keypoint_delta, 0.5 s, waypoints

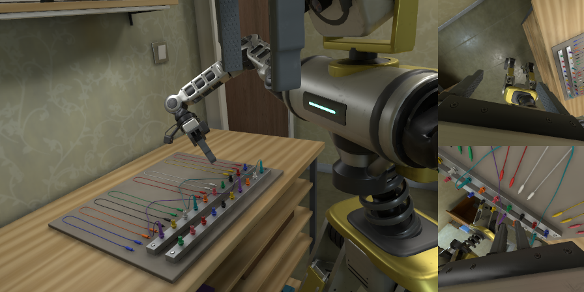R -61 402 953, 48 72 -50, 1 56 83, 17. L 27 44 308, 0 100 0, -29 0 96, 110. Base. Camera 1312, -3 36 93, 100 10 0

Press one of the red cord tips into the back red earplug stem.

R437546460496524525535485527 L500500500
